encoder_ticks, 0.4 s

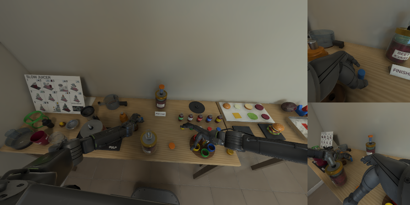R joints 78 66 -122 118 32 2 90, 391 -123 210, -24 71 -66, 95 33 0, 81, tips 13 -21 98, 18 99 100, 4 100 99, -11 100 97, -24 97 79. L joints 31 31 -69 70 -22 -32 147, 583 158 37, 44 -55 -71, -78 -63 0, 28, tips 13 -11 104, 13 -67 105, 5 -37 62, -8 -34 55, -18 -33 50. Torso joints 880. Camera 131 9 748, 66 8 -75, 12 -99 0
2933,2798,661,3389,2413,2075,3077,81,13,-21,98,18,99,100,4,100,99,-11,100,97,-24,97,79,2402,2405,1258,2847,1798,1685,3720,28,13,-11,104,13,-67,105,5,-37,62,-8,-34,55,-18,-33,50,880

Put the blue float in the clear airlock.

2933,2798,661,3389,2413,2075,3077,81,12,-21,98,18,102,97,4,100,99,-11,100,97,-24,97,79,2402,2405,1257,2848,1798,1685,3720,18,13,-17,104,13,-59,105,5,-37,62,-8,-34,55,-18,-33,50,880
